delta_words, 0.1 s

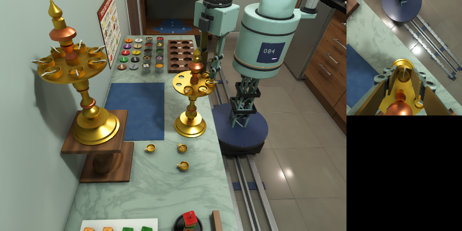R 138 456 717, 0 100 0, 65 0 -76, 40. Camera 726, 1 70 71, 100 -1 0

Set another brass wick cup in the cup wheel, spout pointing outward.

R right 0 tipaway 0 open 10
